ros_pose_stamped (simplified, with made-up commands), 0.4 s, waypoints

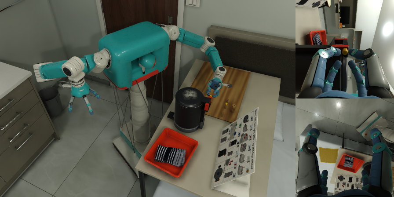R 320 -494 450, 0 0 -100, 0 100 0, 126, tips 0 -73 123, 72 0 123, 0 72 123, -72 0 123. L 504 218 242, 48 -88 0, 62 34 70, 28, tips 0 21 123, 20 0 123, 0 -20 123, -20 0 123. Base. Camera 1149 -697 1239, -59 40 -70, 59 81 -3
right_pose: {position: {x: 0.3201, y: -0.4944, z: 0.4502}, orientation: {x: 0.000, y: -1.000, z: 0.000, w: 0.001}}
right_gripper: {position: 0.1261}
right_thumb: {thumb_x: 0.0000, thumb_y: -0.0726, thumb_z: 0.1232}
right_index: {index_x: 0.0724, index_y: 0.0000, index_z: 0.1233}
right_middle: {middle_x: 0.0000, middle_y: 0.0724, middle_z: 0.1233}
right_ring: {ring_x: -0.0724, ring_y: 0.0000, ring_z: 0.1233}
left_pose: {position: {x: 0.5041, y: 0.2181, z: 0.2421}, orientation: {x: 0.564, y: 0.427, z: -0.102, w: 0.699}}
left_gripper: {position: 0.0277}
left_thumb: {thumb_x: 0.0000, thumb_y: 0.0207, thumb_z: 0.1233}
left_index: {index_x: 0.0204, index_y: 0.0000, index_z: 0.1234}
left_middle: {middle_x: 0.0000, middle_y: -0.0204, middle_z: 0.1229}
left_ring: {ring_x: -0.0203, ring_y: 0.0000, ring_z: 0.1229}
base: {forward: 0.0000, left: 0.0000, turn_left: 0.000}

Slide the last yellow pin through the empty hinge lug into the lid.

right_pose: {position: {x: 0.3202, y: -0.4945, z: 0.4501}, orientation: {x: 0.000, y: -1.000, z: 0.000, w: 0.000}}
right_index: {index_x: 0.0723, index_y: 0.0000, index_z: 0.1233}
right_ring: {ring_x: -0.0723, ring_y: 0.0000, ring_z: 0.1233}
left_pose: {position: {x: 0.5007, y: 0.2242, z: 0.2428}, orientation: {x: 0.564, y: 0.427, z: -0.103, w: 0.699}}
left_thumb: {thumb_x: 0.0000, thumb_y: 0.0208, thumb_z: 0.1233}
left_index: {index_x: 0.0206, index_y: 0.0000, index_z: 0.1236}
left_middle: {middle_x: 0.0000, middle_y: -0.0201, middle_z: 0.1230}
left_ring: {ring_x: -0.0213, ring_y: 0.0000, ring_z: 0.1232}
base: {forward: 0.0000, left: 0.0001, turn_left: 0.000}
